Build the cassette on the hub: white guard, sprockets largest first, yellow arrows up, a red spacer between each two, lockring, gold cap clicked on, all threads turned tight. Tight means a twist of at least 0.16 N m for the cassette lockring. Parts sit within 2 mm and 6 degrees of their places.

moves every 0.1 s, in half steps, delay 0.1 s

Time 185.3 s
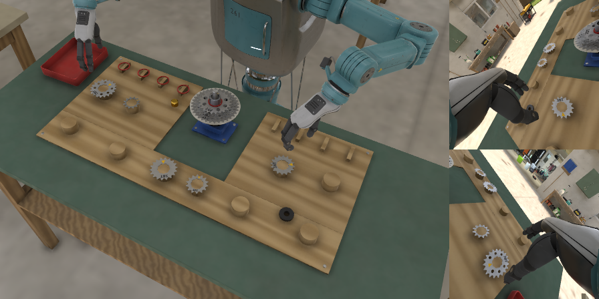C552 R404706495500600498486498401095t515492624i524602626m506602625e408666592 L549694410500600500585500553051t515487625i524420626m506420625e625663465

R500612500498500500500e499538504
R500586500
R500554502
R500526500
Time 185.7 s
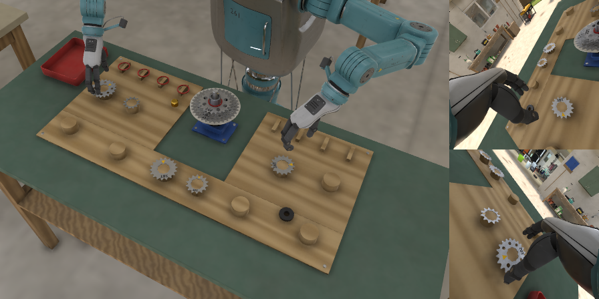C552 R404725495500600497486497401095t515492624i524602626m506602625e408672592 L549694410500600500585500553051t515487625i524420626m506420625e625663465

hold
R500500500
hold
hold
R500508500
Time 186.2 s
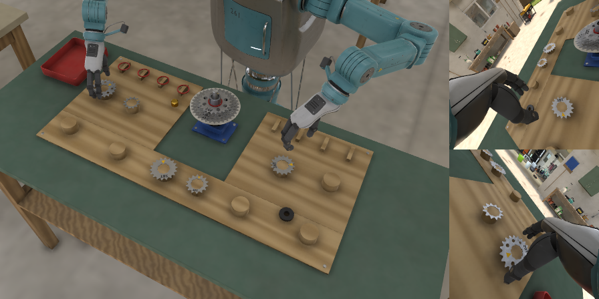C552 R404728495500600497486497401095t515492624i524602626m506602625e408673592 L549694410500600500585500553051t515487625i524420626m506420625e625663465

R500514500
R500518500
R500518500
hold
